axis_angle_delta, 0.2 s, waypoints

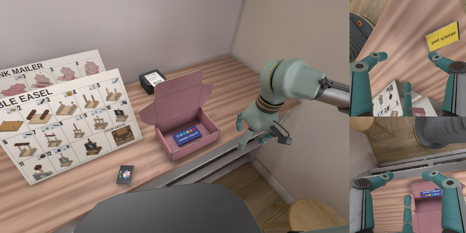R 369 -290 951, 0 1 -100, 34 94 1, 70, tips 0 -43 146, 38 22 146, -38 21 146. L 284 608 889, 0 0 -100, -4 100 0, 97, tips 0 57 146, 49 -28 146, -49 -28 147. Base. Head -8 49. Camera 101 -10 1406, 65 -9 -75, -14 -99 0

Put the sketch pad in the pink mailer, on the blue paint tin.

right position: 0.0 0.0 0.0; rotation: 0.58 0.35 -0.74 0.5; gripper: 7.1; thumb: 0.0 0.0 0.0; index: 0.0 0.0 0.0; middle: 0.0 0.0 0.0
left position: 0.3 6.5 -0.4; rotation: 0.25 -0.15 0.96 0.7; gripper: 9.7; thumb: 0.0 0.0 0.0; index: 0.0 0.0 0.0; middle: 0.0 0.0 0.0
base: 0.0 0.0 0.0
